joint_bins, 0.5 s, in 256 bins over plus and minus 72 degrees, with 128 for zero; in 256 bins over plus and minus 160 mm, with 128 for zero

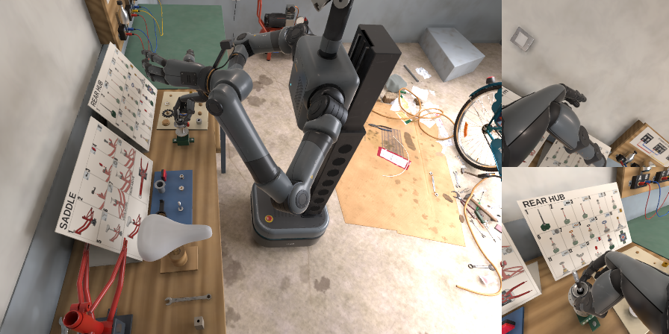R joints 50 46 -68 120 16 -80 144, 581 -10 924, 37 55 -75, 73 -67 -13, 16, tips 17 23 123, 25 66 125, 6 45 64, -14 42 57. L joints 32 59 14 115 -105 57 -95, 548 169 1321, 39 -91 -16, -92 -38 -8, 96, tips 17 13 122, 29 -106 123, 6 -107 125, -18 -107 121. Torso joints 617. Base. Camera 404 876 1754, -9 -60 -79, -100 6 7

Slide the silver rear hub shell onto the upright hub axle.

128 128 128 128 128 128 128 141 126 92 130 131 164 133 128 129 134 128 126 133 128 128 128 128 128 128 128 255 128 128 128 128 128 128 128 128 128 128 128 128 128 128 128 128
